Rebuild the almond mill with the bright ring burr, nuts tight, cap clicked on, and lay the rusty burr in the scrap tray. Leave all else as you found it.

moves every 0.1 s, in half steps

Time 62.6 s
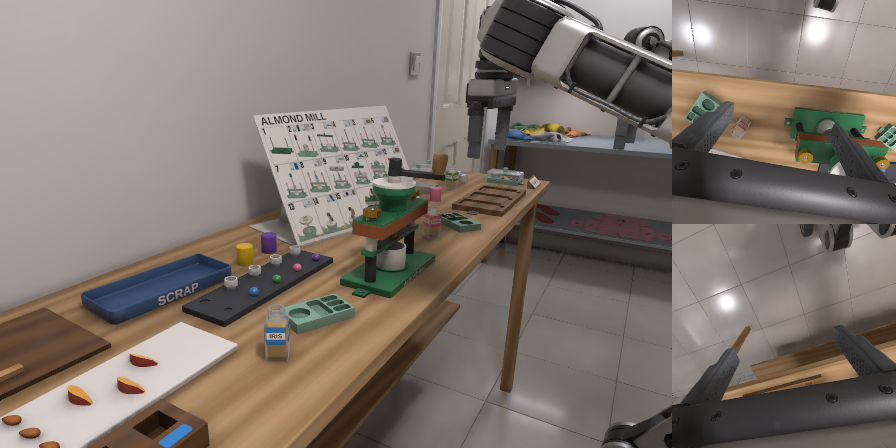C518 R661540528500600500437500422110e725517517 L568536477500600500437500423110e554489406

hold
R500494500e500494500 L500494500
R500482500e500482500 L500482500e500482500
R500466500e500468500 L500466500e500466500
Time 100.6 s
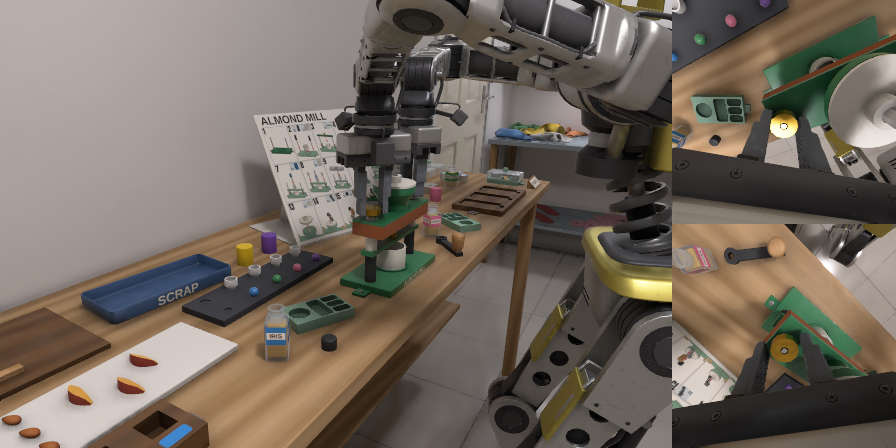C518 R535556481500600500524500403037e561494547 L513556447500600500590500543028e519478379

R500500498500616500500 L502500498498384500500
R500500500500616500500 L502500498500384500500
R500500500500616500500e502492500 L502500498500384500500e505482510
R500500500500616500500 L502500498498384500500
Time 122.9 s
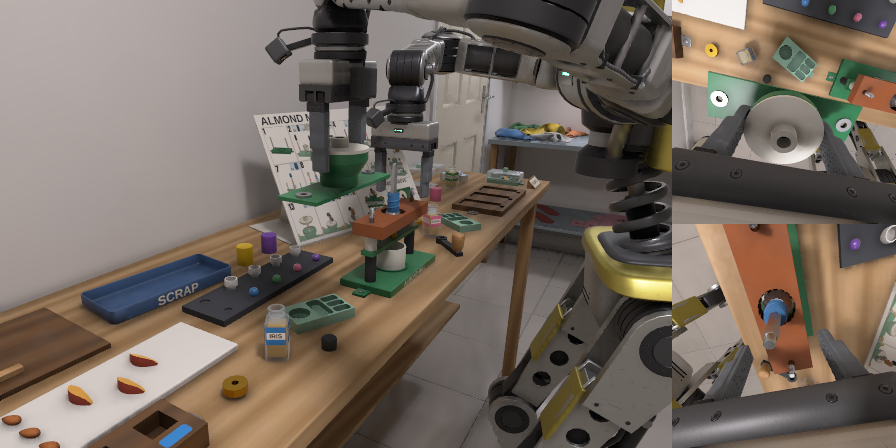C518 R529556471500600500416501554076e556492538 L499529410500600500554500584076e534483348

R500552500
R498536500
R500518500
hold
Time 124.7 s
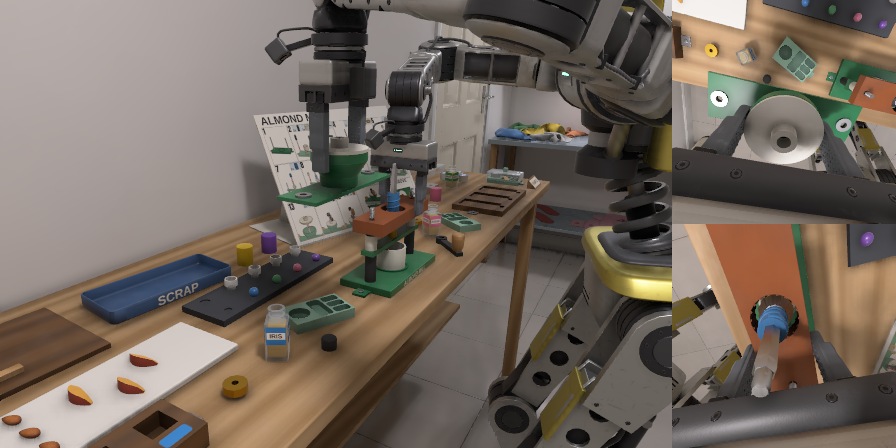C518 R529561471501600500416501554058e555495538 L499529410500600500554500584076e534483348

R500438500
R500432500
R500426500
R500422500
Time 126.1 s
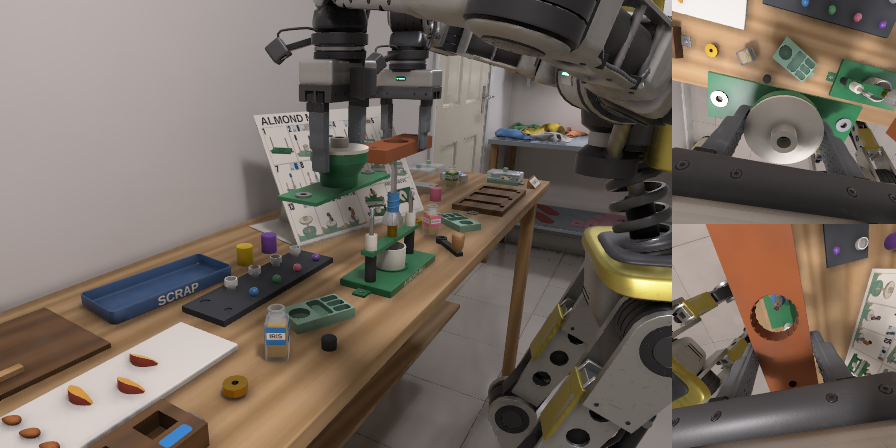C518 R529532472501600500416501554058e558480537 L499529410500600500554500584076e534483348

R500428500
R500422504e514460497
R500458522498504502500e517478512
R498508544498506502500e519506534
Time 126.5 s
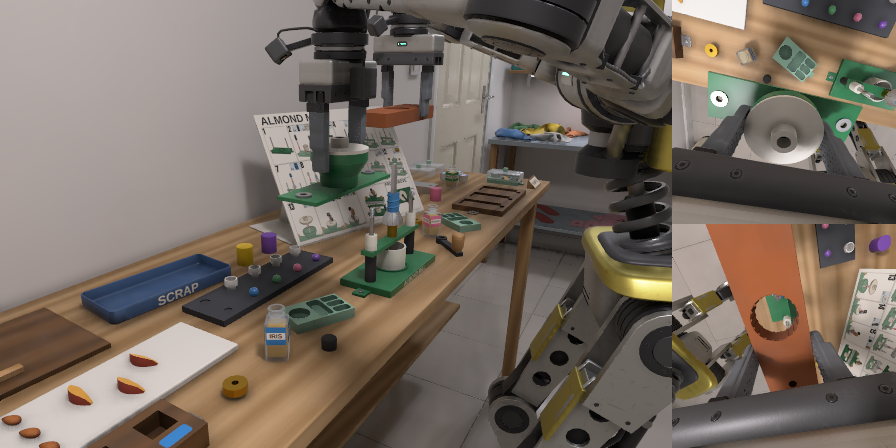C518 R529519473500600500417500555058e560474538 L499529410500600500554500584076e534484348

R498556564500510500500
R497584573500512500500
R499598574500512500500
R499598574500510500500
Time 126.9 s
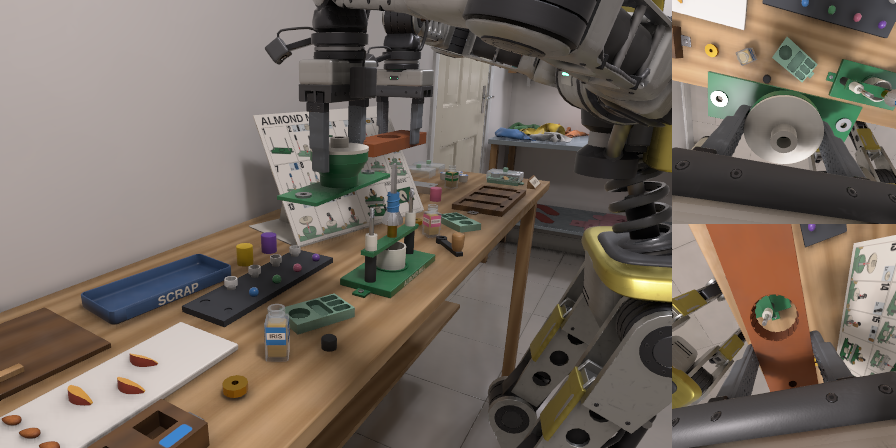C518 R528532486500600500421500561058e565483549 L499529411500600500554500584076e534483348

R499596574500510500500
R497596575500512500500
R497596575498512500500
R498596570500512502500e537542535
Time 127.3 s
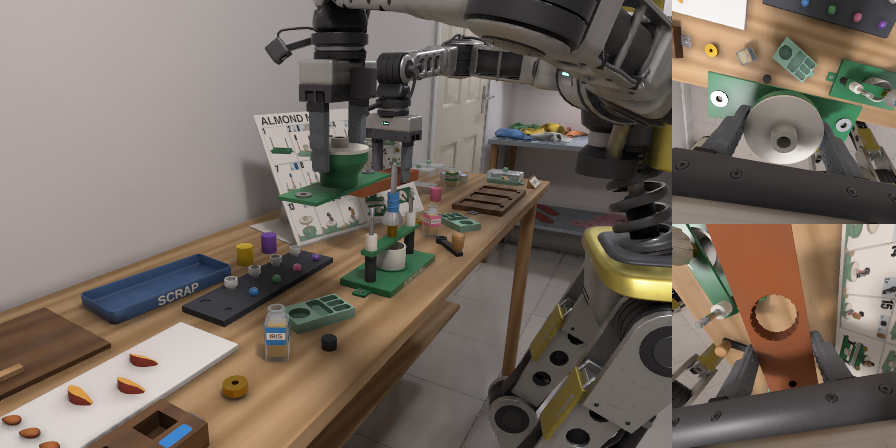C518 R527557504501600500427501568058e573495559 L499529410500600500554500584076e534483348

R499594554500508502500e524540522
R499592534500504502500e511542507
R499588516e500542498
R500580504e495536494
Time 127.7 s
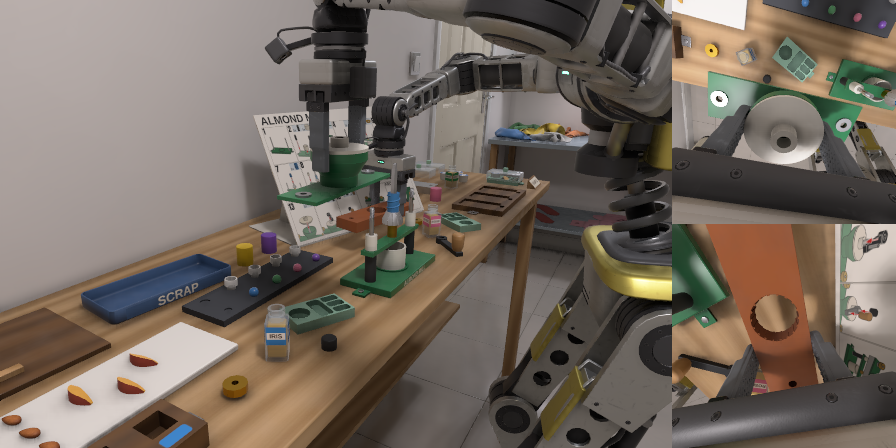C518 R527578513501600501430500571058e576504562 L499529411500600500554500584076e534483348

R500560500e493528493
R500538498e495518494
R500518500
hold
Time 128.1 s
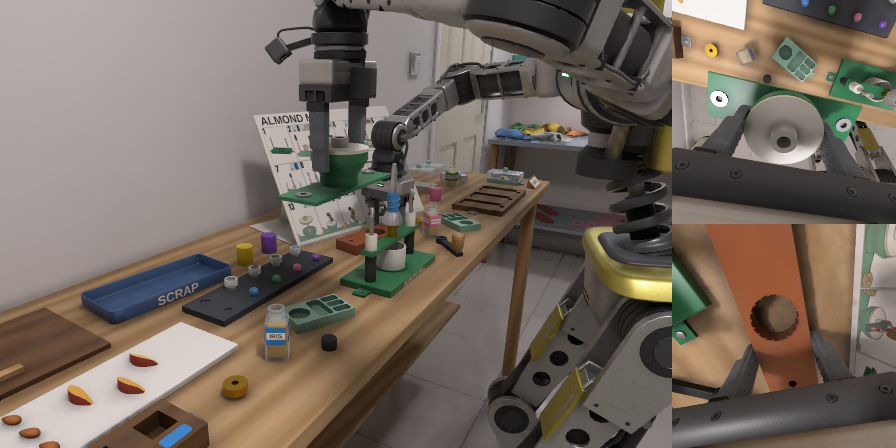C518 R527588513501600501429500571058e575509561 L499529411500600500554500584076e534484348

R502496500500502500500
R500496500
R500500500500500500510
R500500500500500500508
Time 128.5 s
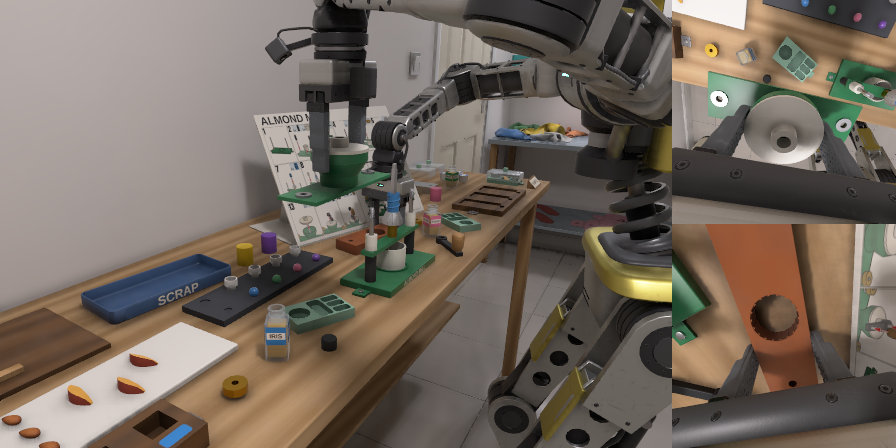C518 R527588513501600500430500571060e575509561 L499529411500600500554500584076e534484348

hold
hold
R500498500
R500484500
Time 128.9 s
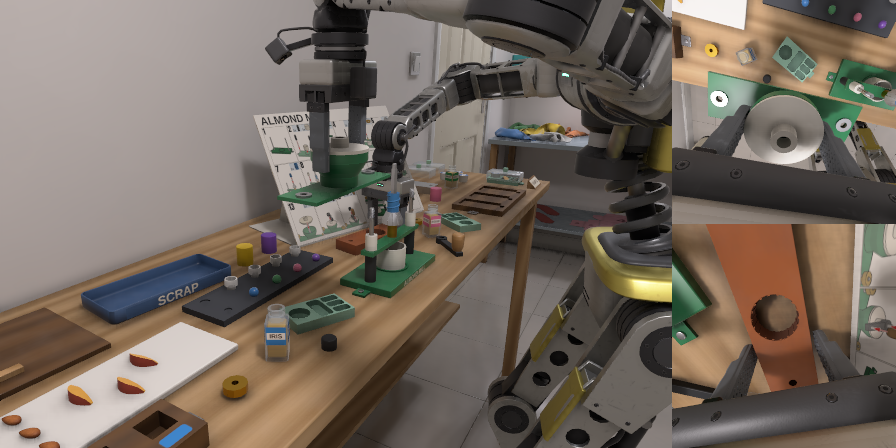C518 R527588513501600501430500571066e575509561 L499529410500600500554500584076e534484348

R500464500
R502442500
R502426500
R500416500
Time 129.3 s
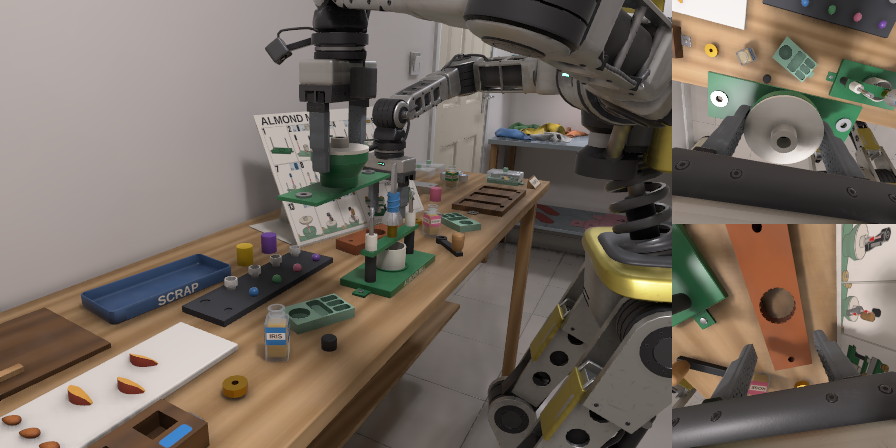C518 R527574513500600501430500571066e576504562 L499529410500600500554500584076e534484348

R498410500
R500408500
R500408500e504454500
R500408500e504452498
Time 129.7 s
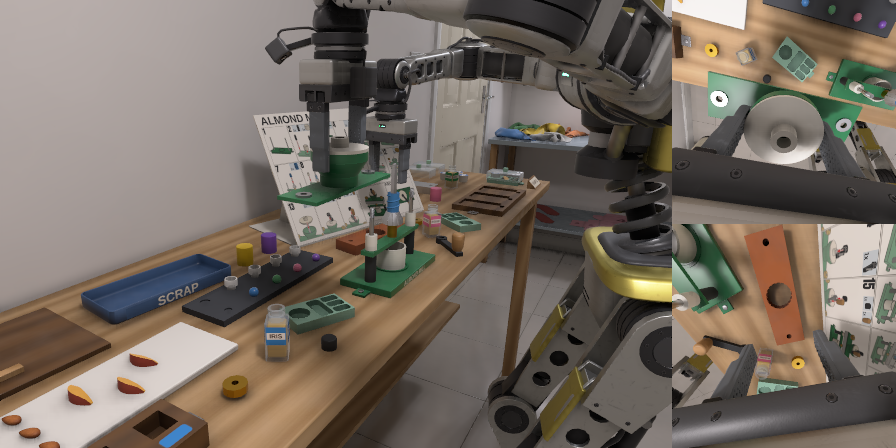C518 R527557513500600500430500571066e578495563 L499529410500600500554500584076e534484348

R502408504
R506408518500506500500
R511412533500512500503
R520428560500520500500
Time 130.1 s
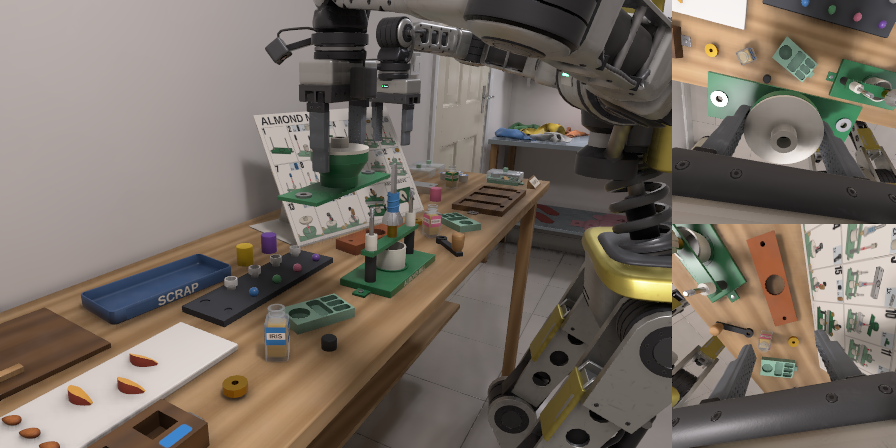C518 R529535518500600500434500575069e582487564 L499529410500600500554500584076e534484348

R528448584500530500500
R536474603500536500500
R538496613500540500500
R539506617502540500500e583512529
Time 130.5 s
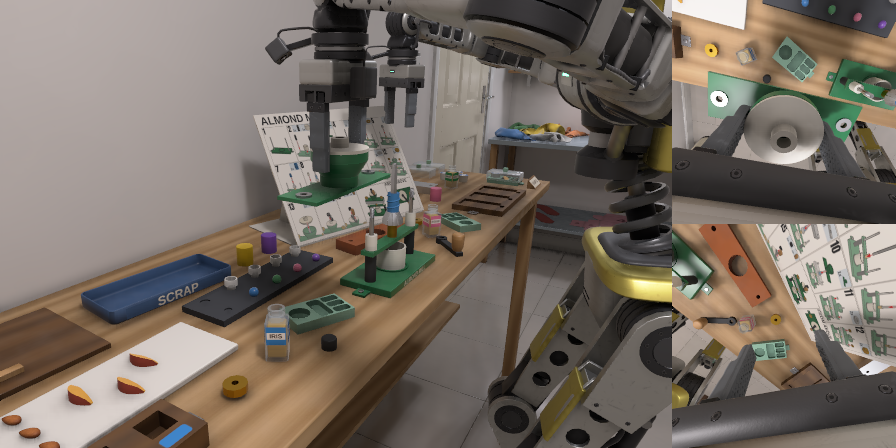C518 R536531540500600500457500591069e597487572 L499529410500600500554500584076e534484348

R539508617502540498503
R539506617500540500500
R539506619500542500500
R539506619502542500500
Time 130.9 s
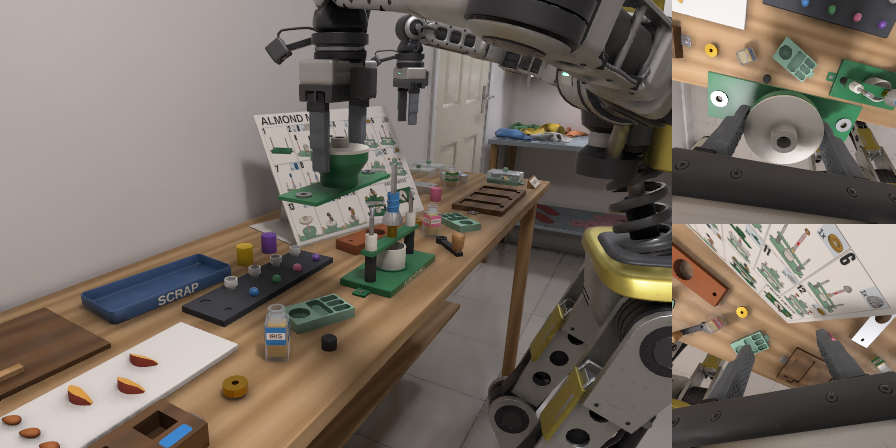C518 R544532566500600500487500599072e613491576 L499529410500600500554500584076e534484348

R539506617502540500503
R539506617500540500500
R539506617500540500500
R539508617502540500500
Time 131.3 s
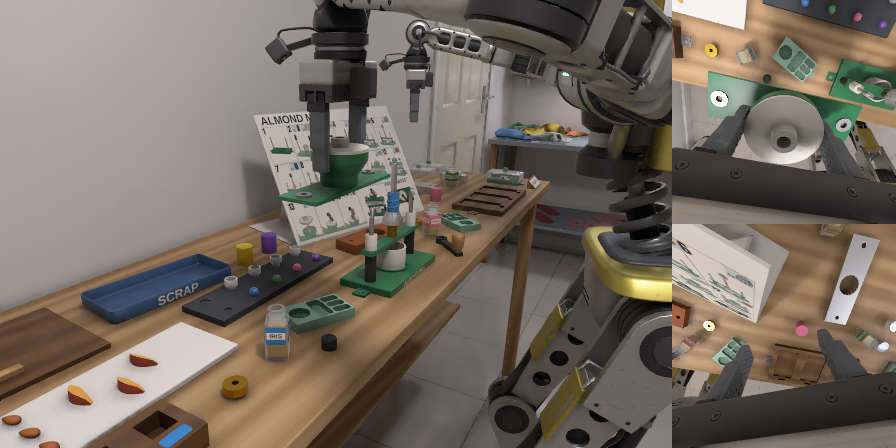C518 R552533591500600499517500599075e621494576 L499529410500600500554500584076e534484348

R539508617502540500500
R536516611502540500500
R534530603502536500503
R526552586502530500500e488500499
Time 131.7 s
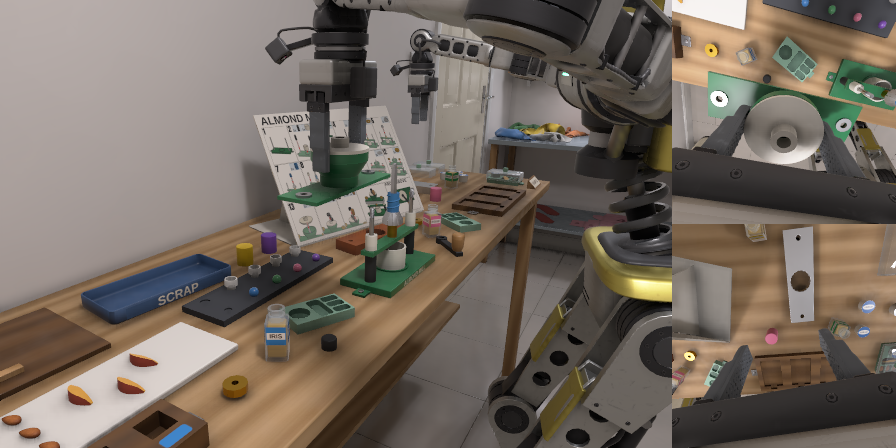C518 R560538614500600500544500590078e621495577 L499529410500600500554500584076e534484348

R520570566502522500500
R512582543502514502500
R504592524502508500500
R499592508
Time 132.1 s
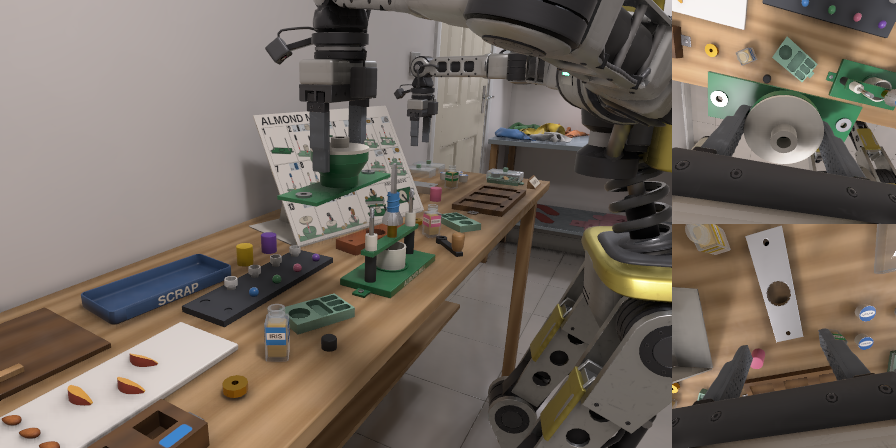C518 R563557623501600500553500585078e618498577 L499529410500600500554500584076e534483348

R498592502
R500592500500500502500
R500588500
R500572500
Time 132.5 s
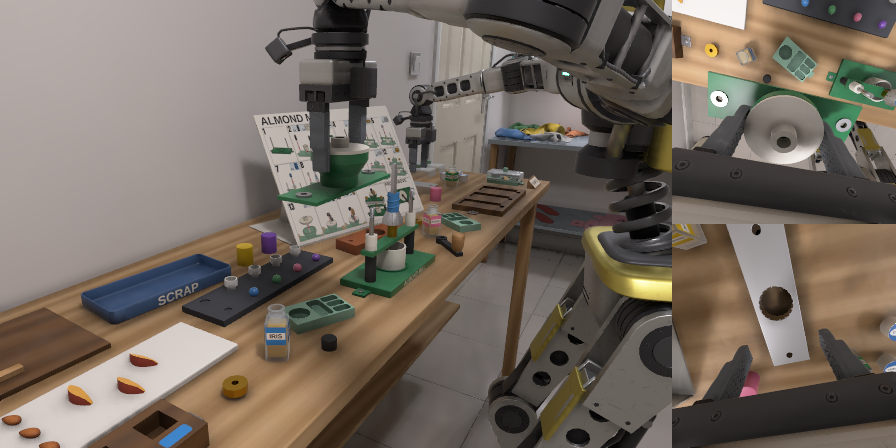C518 R563576623500600500553500585078e616503577 L499529410500600500554500584076e534483348

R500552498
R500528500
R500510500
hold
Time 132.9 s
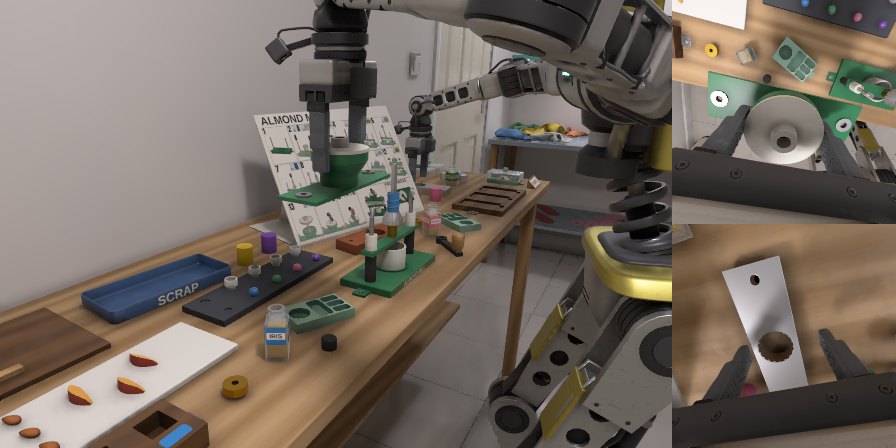C518 R563581623500600500552500585078e614505576 L499529410500600500554500584076e534483348

hold
hold
R500480500
R500458498
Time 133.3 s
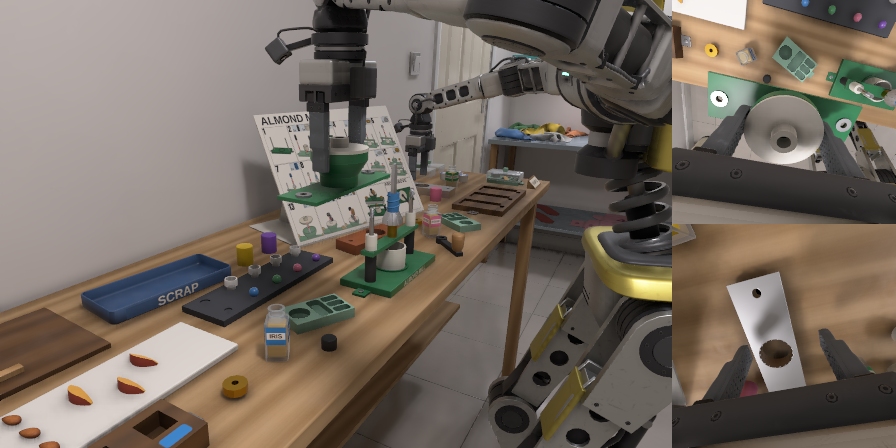C518 R563578623500600500553500585078e614505576 L499529411500600500554500584076e534483348

R505436493
R515428487
R529450469500498500500
R542488456
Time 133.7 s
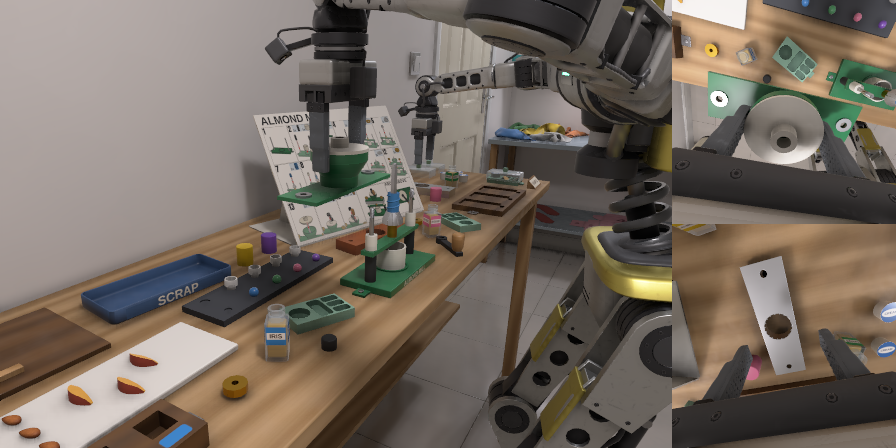C518 R567567618500600501552500586078e623501577 L499529410500600500554500584076e534483348

R535534463
R520566478
R507568491
R502552498
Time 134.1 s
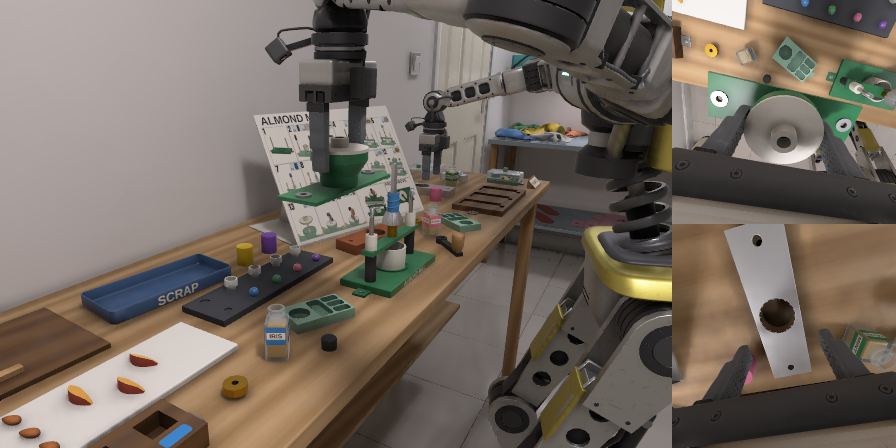C518 R571579614500600500552500586078e629502576 L499529411500600500554500584076e534483348

R500528500
hold
hold
hold
R507514493
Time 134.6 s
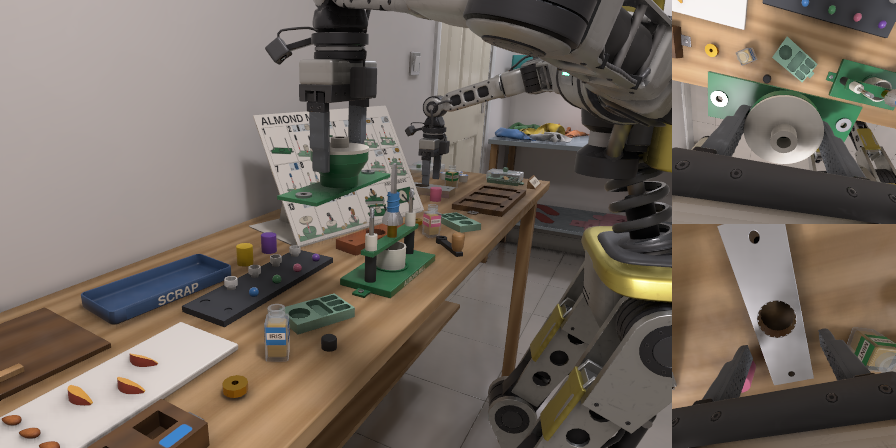C518 R571581614500600500552500586078e628503576 L499529410500600500554500584076e534483348

R513528487
R511538491
R504536498
R500524500
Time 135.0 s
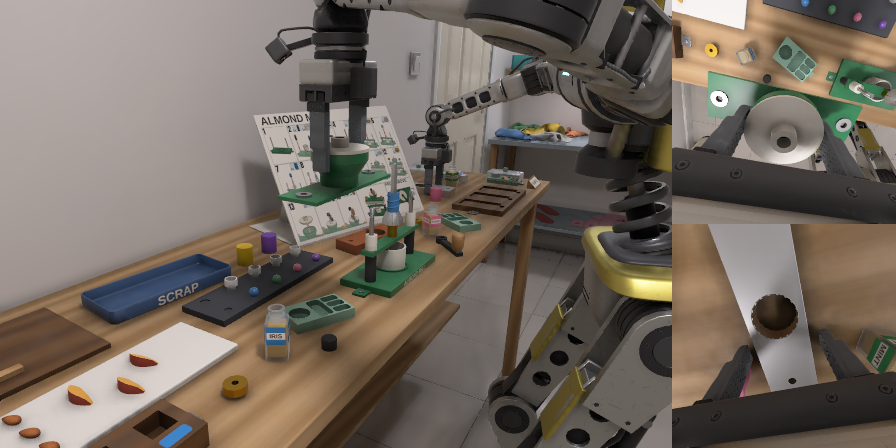C518 R573588612500600500552500586078e628504576 L499529410500600500554500584076e534483348

hold
hold
hold
R500498500500498500460
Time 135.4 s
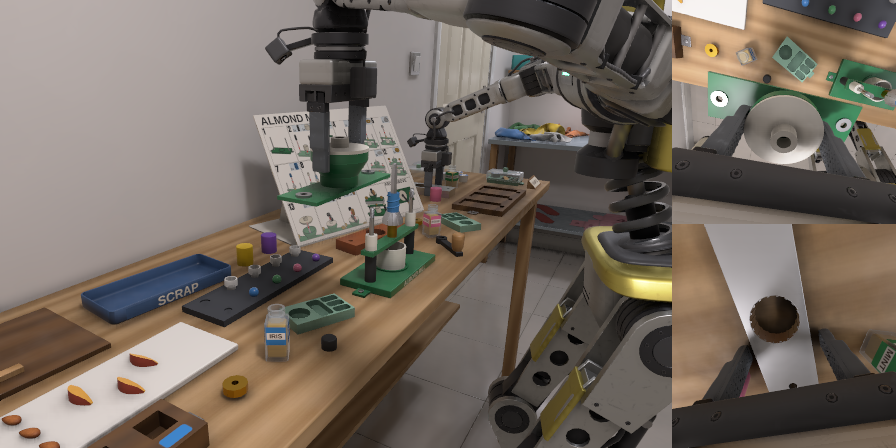C518 R573589612500600500552500586078e628504576 L499529410500600500554500584076e534483348

R500500500500500500460
R500500500500500500460
R500500500500500500490
R500500500500500500490
R500500500500500500490
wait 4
R500484500
R500464500
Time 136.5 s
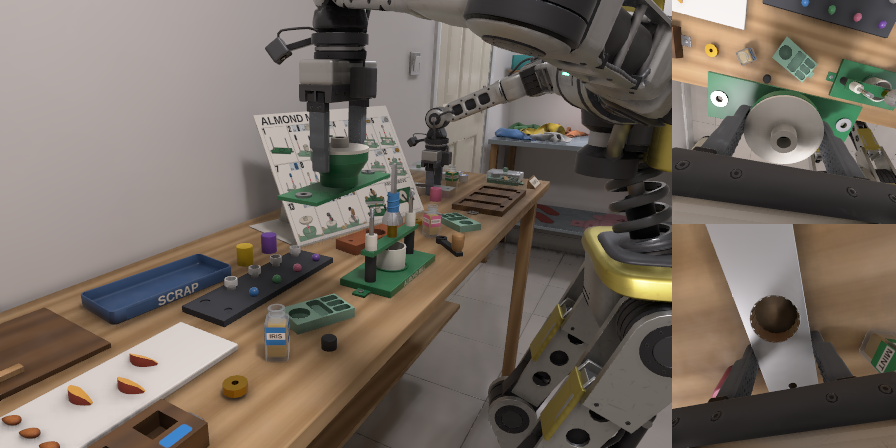C518 R573588612501600500551500586058e628504576 L499529411500600500554500584076e534483348

R498436502
R498412500
R498402500
R500402500
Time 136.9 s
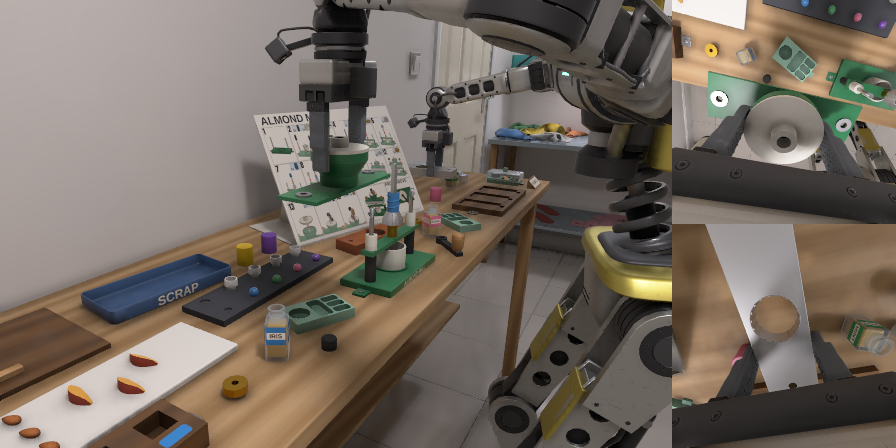C518 R573572612500600500551500586058e633502576 L499529411500600500554500584076e534483348

R500406500
R500410500
R498428500
R498450500
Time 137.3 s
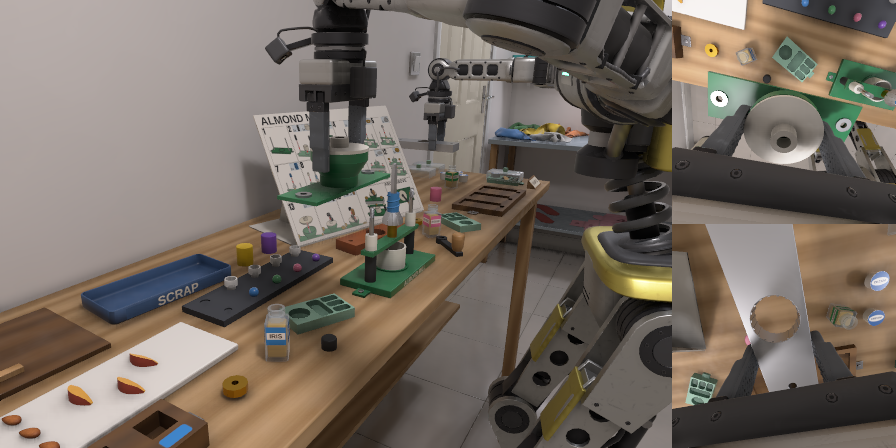C518 R573554612500600500551500586058e635500575 L499529411500600500554500584076e534483348

R500476500
R500490500
hold
hold
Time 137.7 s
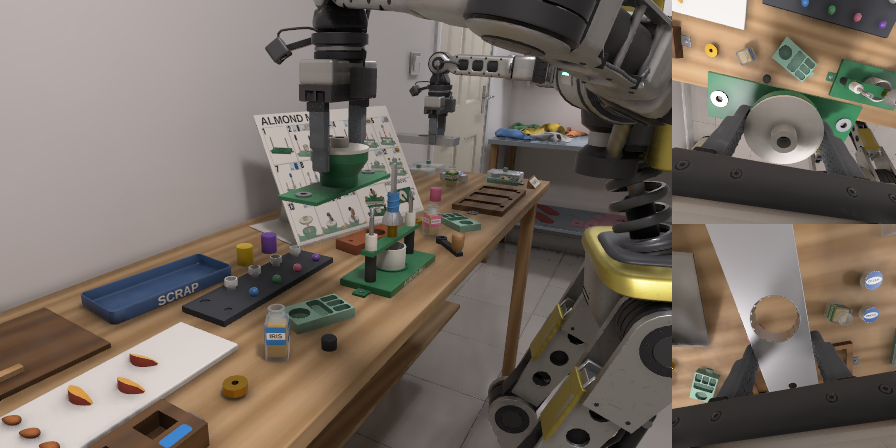C518 R573551612500600500551500586058e635500575 L499529411500600500554500584076e534483348

R500478500
R500454500
R498430500
R498414498
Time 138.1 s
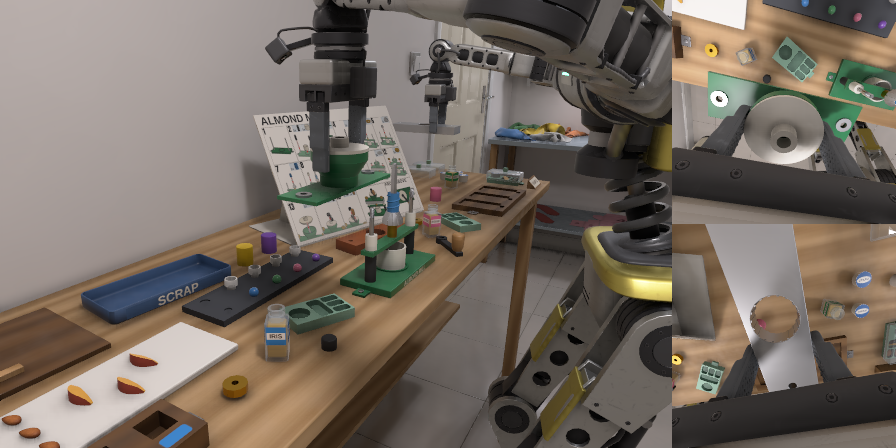C518 R573541612500600500551500586058e634499575 L499529411500600500554500584076e534483348

R500408498
R500412500
R500432500
R500452500
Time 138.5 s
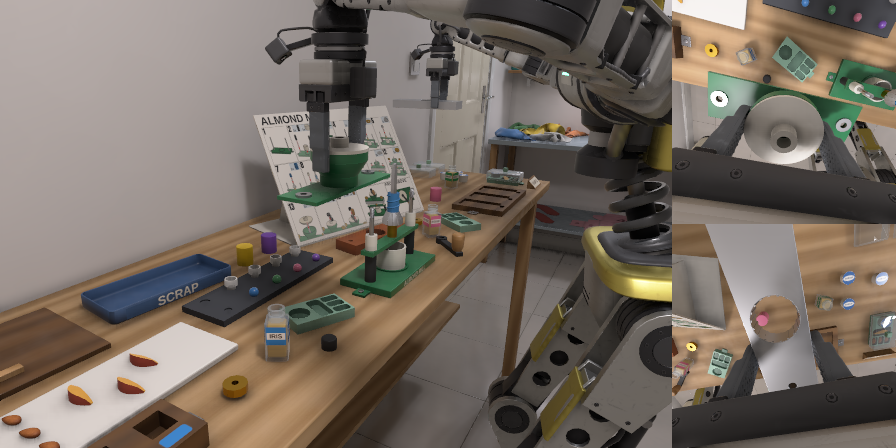C518 R573525612500600500551500586058e630497576 L499529411500600500554500584076e534483348

R500462498
R498462498
R498462498e490478499
R495460494500498502500e496466496
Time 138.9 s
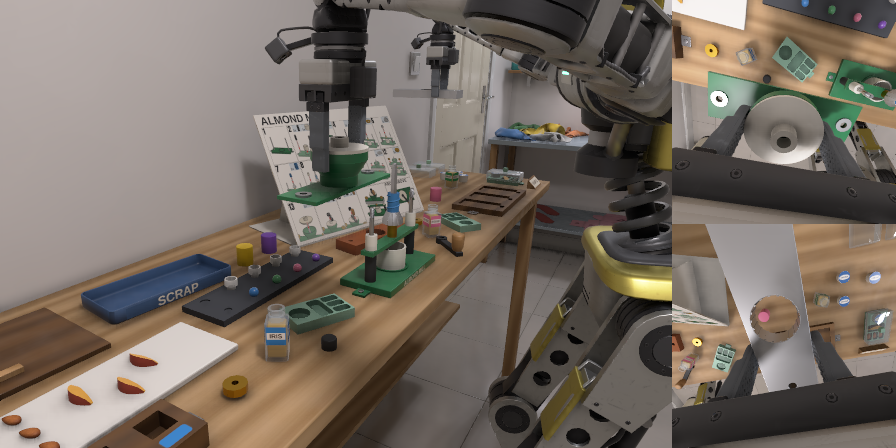C518 R572518612501600500551500586058e627494576 L499529411500600500554500584076e534483348

R495456488500496502500e501456494
R493452485502494502500e499456494
R493448485502494504500e499456494
R485454463502488502500e497462494
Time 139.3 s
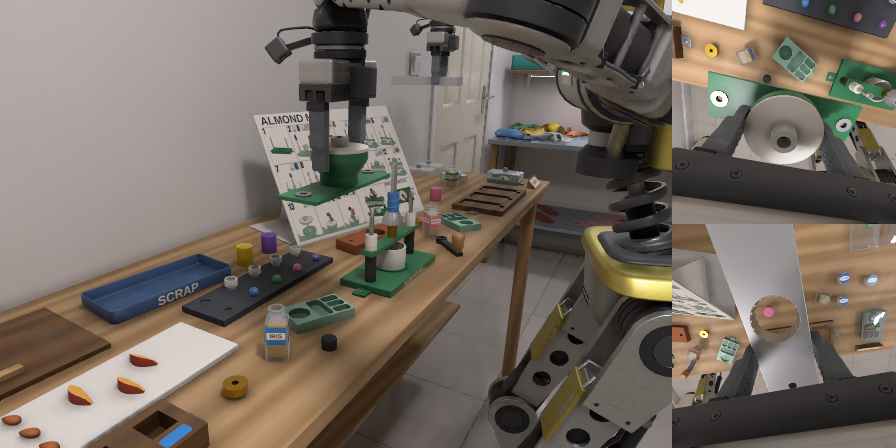C518 R571509609500600500547500588058e627485575 L499529411500600500554500584076e534483348

R470460432500478502500e501466492
R455476408500468502500
R450496396500466502500
R450516394500464500500
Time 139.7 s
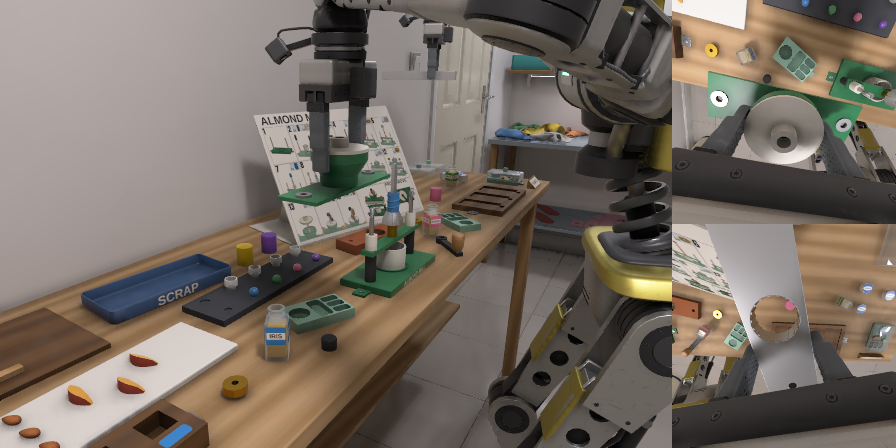C518 R562506589500600500526500597058e626481574 L499529411500600500554500584076e534483348

R448520392500464502500
R448518390500464502500e476480496
R448516390500462502500e469472493
R450518392498462502500e459470490
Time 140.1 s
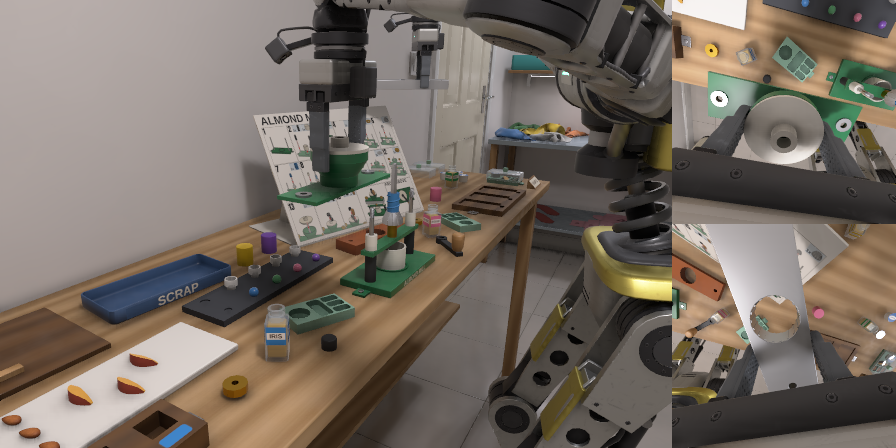C518 R551511566501600501498499600058e621477573 L499529411500600500554500584076e534483348

R450520390498464502500e453470488
R452518390498464502500e446468485
R458518387500464502500e442468481
R465518383498464504500e442472477
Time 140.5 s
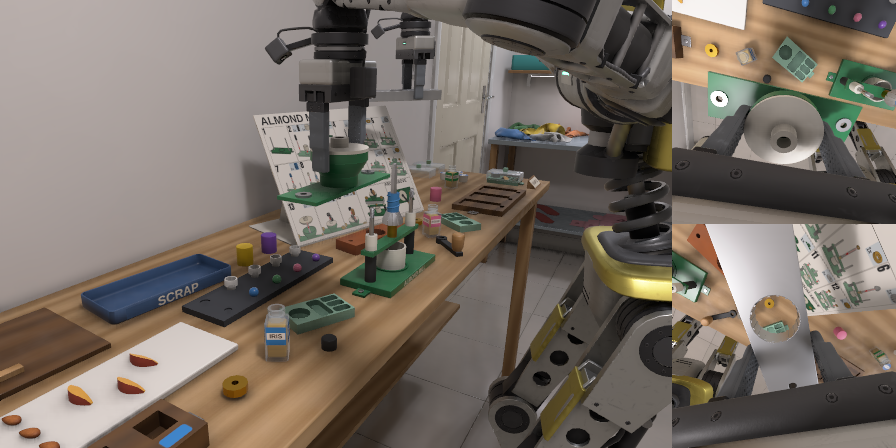C518 R542516542501600501472499596058e610470570 L499529411500600500554500584076e534483348

R471518382498464504500e439472473
R475516382498466502500e435472468
R475516380498466502500e430474462
R475518380498466502500e426478455
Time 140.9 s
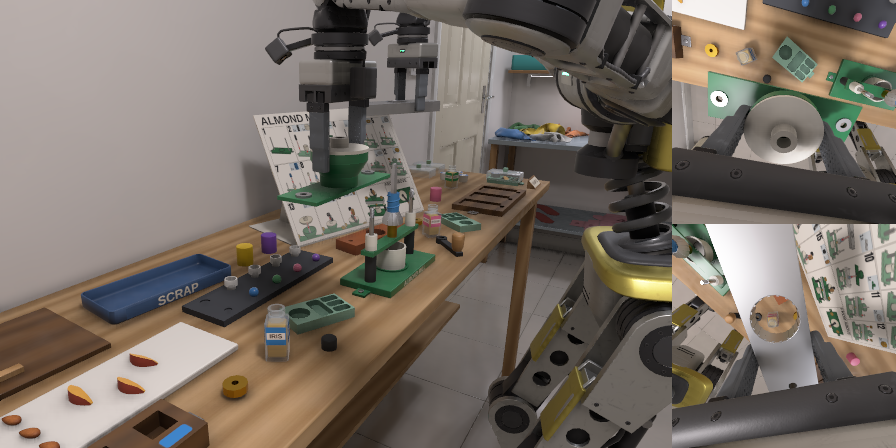C518 R537521517501600501449499586058e596464562 L499529411500600500554500584076e534483348

R477518380498464502500e423480449
R477516380498464502500e422484441
R477516380496466502500e424488435
R475516380496466502500e425494429
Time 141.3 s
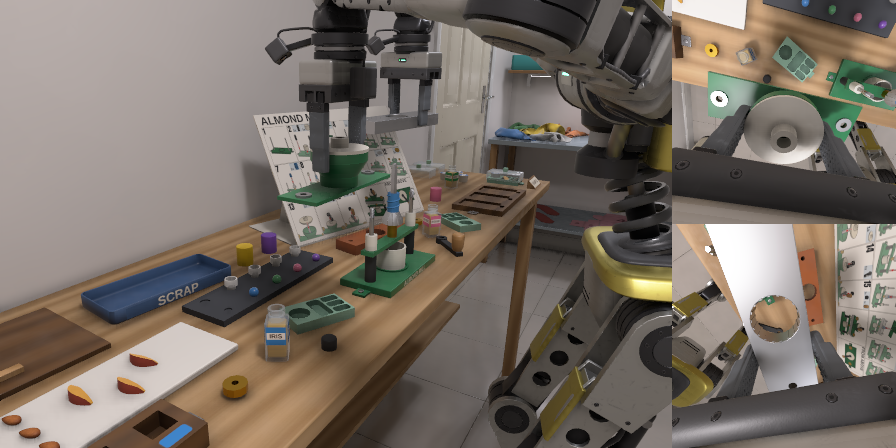C518 R533525492501600501429500570058e579460549 L499529410500600500554500584076e534483348

R475518380496466502500e427500422
R478534396496470502500e435512430
R485554419498478502500e445524445
R490570453498486502500e457532466
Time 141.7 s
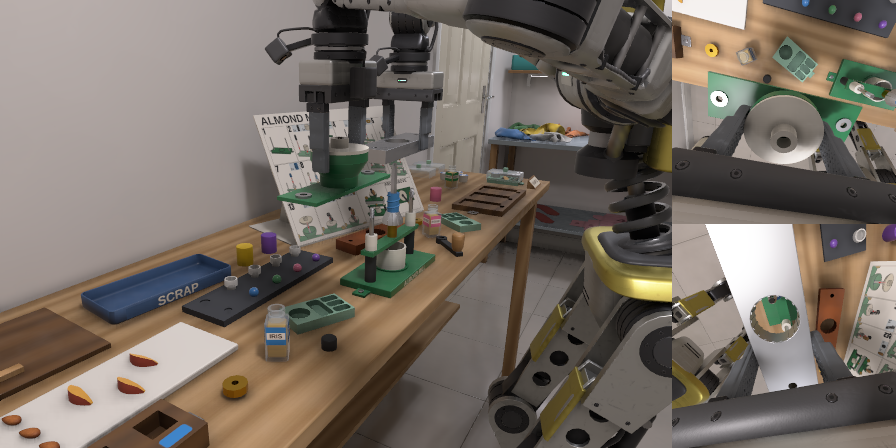C518 R530535473500600502416499555058e565462534 L499529410500600500554500584076e534484348

R494578478496494502500e471534487
R497568494e482530498
R500548498e486524499
R500526498e492514501
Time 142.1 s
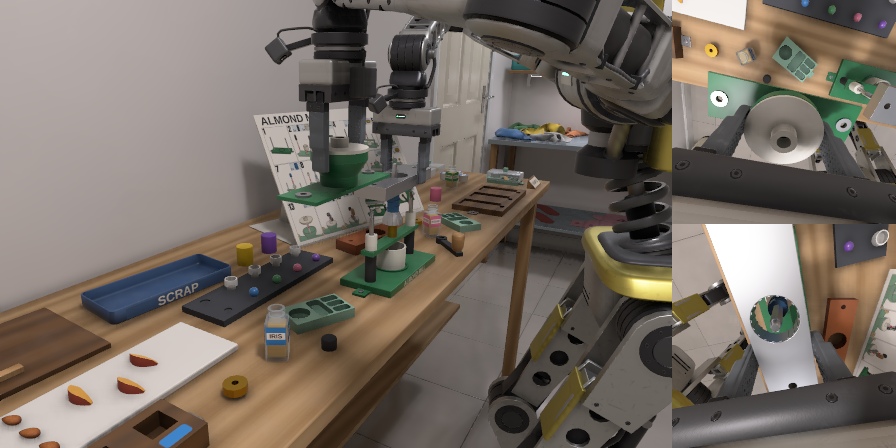C518 R529549471500600501416500554058e560468532 L499529411500600500554500584076e534483348

Re498504502
hold
hold
R498496500
R498504500496500500500
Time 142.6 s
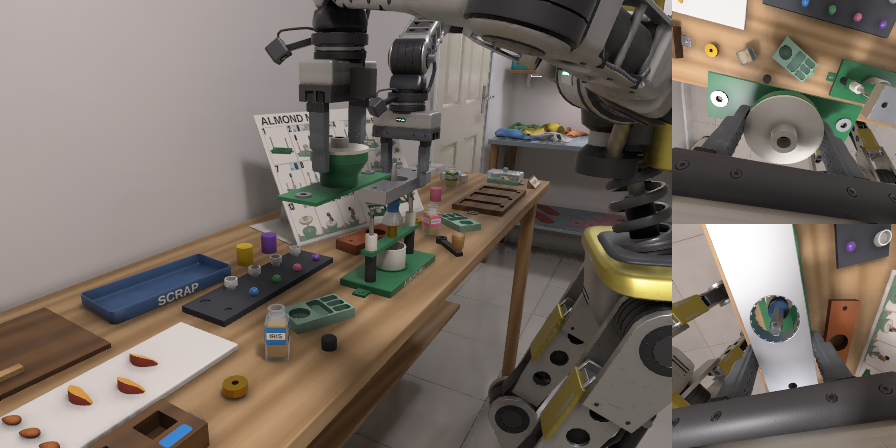C518 R529549471500600500416500554058e559469531 L499529410500600500554500584076e534483348

R498514500
R500516500
R500514498
hold
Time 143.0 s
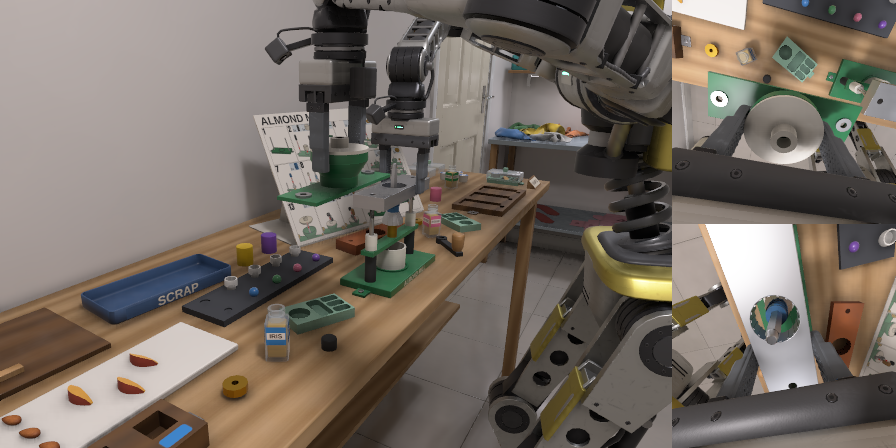C518 R529553471500600499416501554058e558471532 L499529410500600500554500584076e534483348

hold
R500496500
hold
R500498500
R500506500
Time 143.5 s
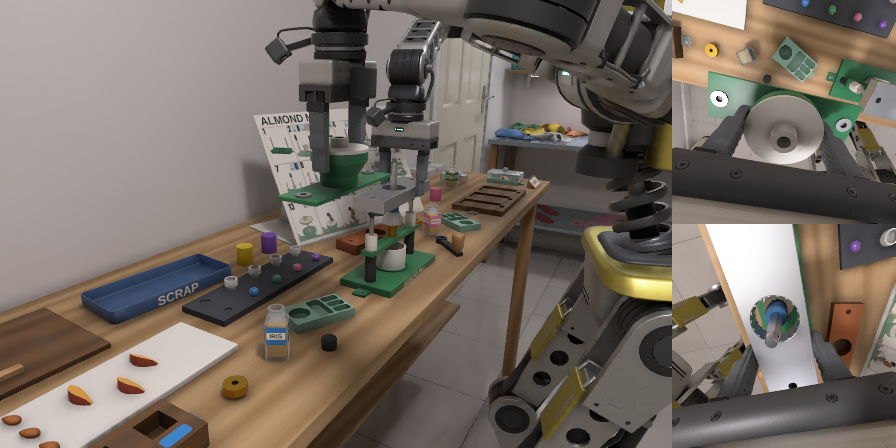C518 R529554471500600499416500554058e558471532 L499529410500600500554500584076e534483348

R500514500
R500516498
R500514498
hold
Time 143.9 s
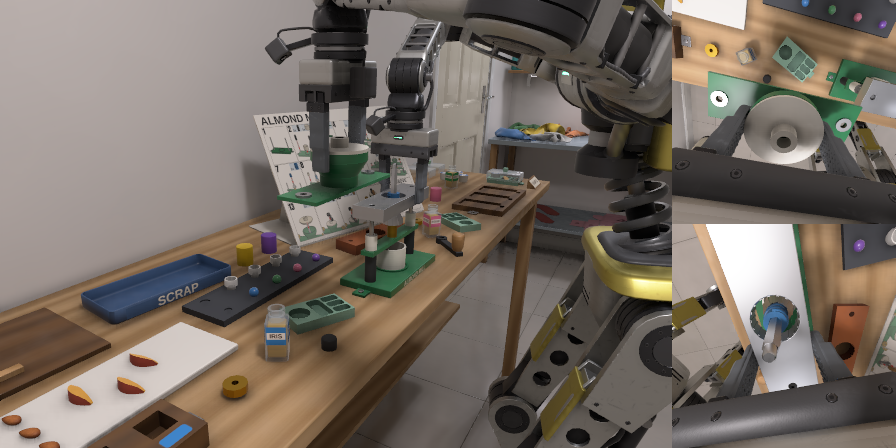C518 R529557471500600499416500554058e557473531 L499529410500600500554500584076e534483348

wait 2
R500500500
R496498500
hold
R496498498
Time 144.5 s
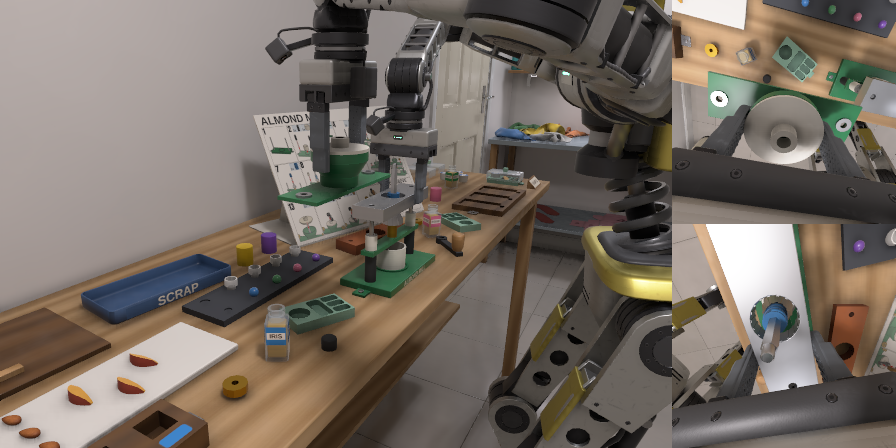C518 R529557471500600499415501553058e557473531 L499529411500600500554500584076e534483348

R498498498
R502498500
hold
R504498500
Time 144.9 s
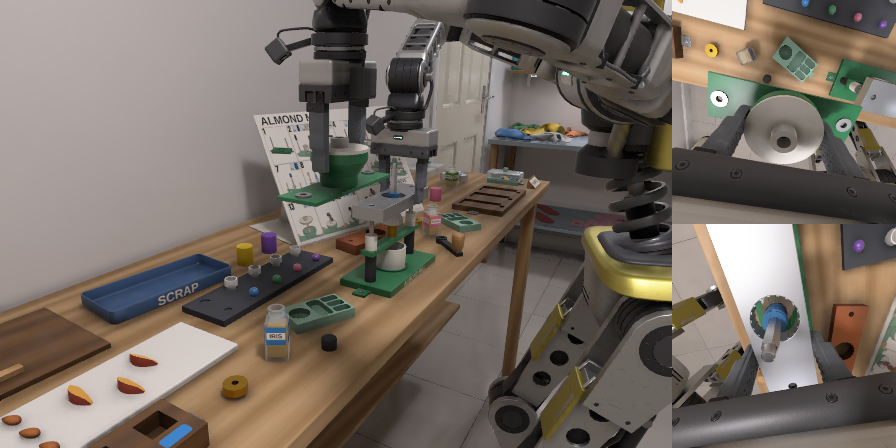C518 R529557471500600499416500554058e557473531 L499529410500600500554500584076e534483348

R506498501
R506498501
R504496500
hold
R502496500
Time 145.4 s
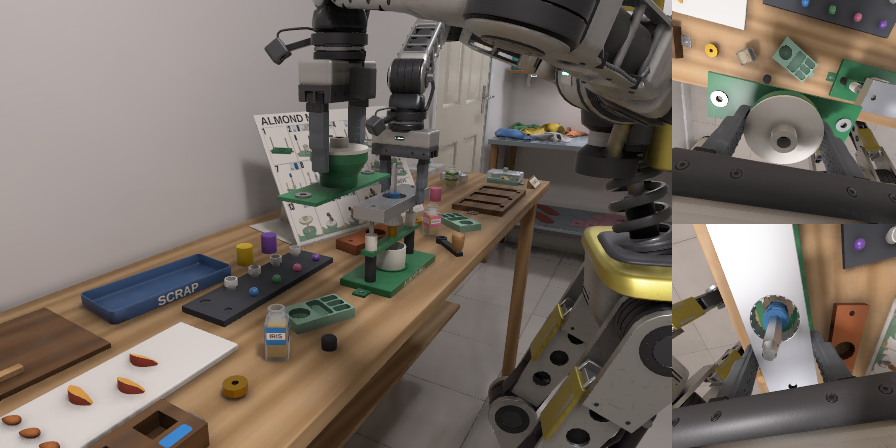C518 R529557471500600499416500554058e557473532 L499529410500600500554500584076e534483348

R500496498
hold
R498498498
hold
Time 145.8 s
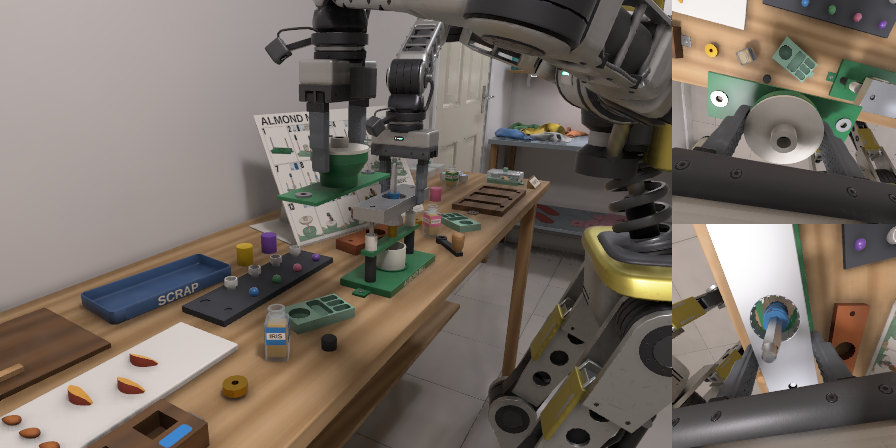C518 R529558471500600499416501554058e557473531 L499529410500600500554500584076e534483348

hold
hold
R500512500
R500524500
R500528500500500500500
